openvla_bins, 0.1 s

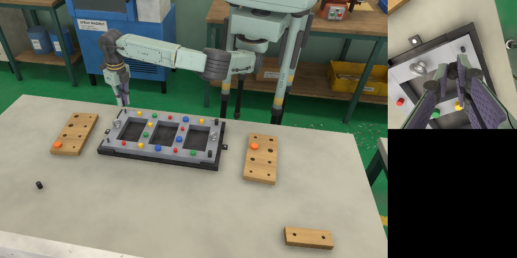R -282 -112 1177, -1 76 65, 57 -54 63, 12. Base. Camera 806, 1 -76 -66

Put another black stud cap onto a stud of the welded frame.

127 129 135 128 128 128 0 128 128 128
